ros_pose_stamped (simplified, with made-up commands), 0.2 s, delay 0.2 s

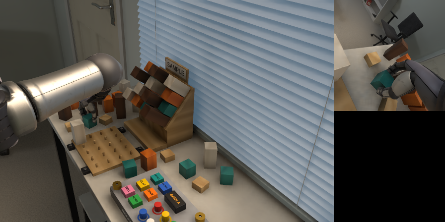R 395 265 755, 0 0 -100, -25 97 0, 42, tips 12 12 105, 20 67 106, 5 66 106, -9 34 55. Base. Camera 73 -740 1390, 47 71 -51, 83 -55 0
pose: {position: {x: 0.3955, y: 0.2652, z: 0.7546}, orientation: {x: 0.127, y: -0.992, z: -0.001, w: 0.002}}
gripper: {position: 0.0419}
thumb: {thumb_x: 0.0124, thumb_y: 0.0120, thumb_z: 0.1045}
index: {index_x: 0.0196, index_y: 0.0672, index_z: 0.1057}
middle: {middle_x: 0.0054, middle_y: 0.0659, middle_z: 0.1057}
ring: {ring_x: -0.0086, ring_y: 0.0336, ring_z: 0.0554}
base: {forward: 0.0000, left: 0.0000, turn_left: 0.000}

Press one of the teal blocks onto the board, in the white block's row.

pose: {position: {x: 0.3952, y: 0.2648, z: 0.7508}, orientation: {x: 0.127, y: -0.992, z: -0.001, w: 0.001}}
gripper: {position: 0.0293}
thumb: {thumb_x: 0.0125, thumb_y: 0.0170, thumb_z: 0.1045}
index: {index_x: 0.0196, index_y: 0.0587, index_z: 0.1057}
middle: {middle_x: 0.0054, middle_y: 0.0583, middle_z: 0.1057}
ring: {ring_x: -0.0086, ring_y: 0.0336, ring_z: 0.0555}
